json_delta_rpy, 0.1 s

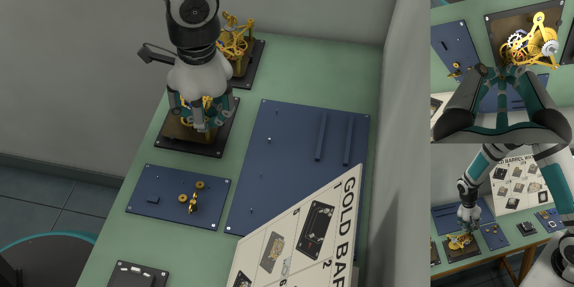R 533 -54 79, 0 0 -100, 99 -10 0, 11, tips 0 -13 146, 12 -4 146, 8 11 146, -8 11 146, -13 -4 146. Base. Camera 421 -609 711, 14 61 -78, 95 -30 -6

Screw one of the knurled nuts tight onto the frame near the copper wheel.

{"arm": {"rotation": {"roll": 0.4, "pitch": -0.1, "yaw": -11.3}, "grip": 0.00}}
